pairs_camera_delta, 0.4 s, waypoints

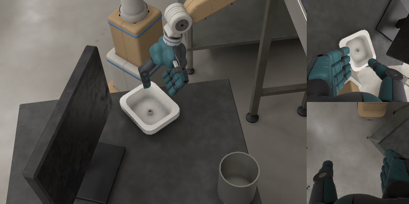R -711 -224 1530, 9 60 79, 76 47 -44, 156, tips 0 -96 181, 43 93 184, 14 93 184, -14 93 184, -43 93 184. L 23 -71 1461, -20 70 68, -95 4 -32, 56, tips 0 46 181, 43 -35 184, 14 -35 184, -14 -35 184, -43 -35 184. Camera 1286, -9 -61 -79

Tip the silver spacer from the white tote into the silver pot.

R: position x=+0 y=+0 z=+0 rotation rx=-0.1 ry=+0.0 rz=+0.0 | L: position x=+31 y=+0 z=+56 rotation rx=-2.0 ry=-13.6 rz=-5.1 grip=-14 thumb thumb_x=+0 thumb_y=-9 thumb_z=-1 index index_x=+0 index_y=+3 index_z=-1 middle middle_x=+0 middle_y=+3 middle_z=-1 ring ring_x=+0 ring_y=+3 ring_z=-1 little little_x=+0 little_y=+3 little_z=-1
